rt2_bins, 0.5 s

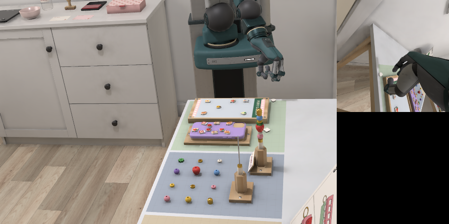R 475 158 61, 23 -16 -96, 78 62 8, 12, tips 17 27 106, 18 64 107, 6 43 74. Camera 1908 85 733, -87 -16 -46, -11 99 -12

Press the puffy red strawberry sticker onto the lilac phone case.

0 139 132 126 97 105 169 228 128 129 128 128 128 128 128 128 128
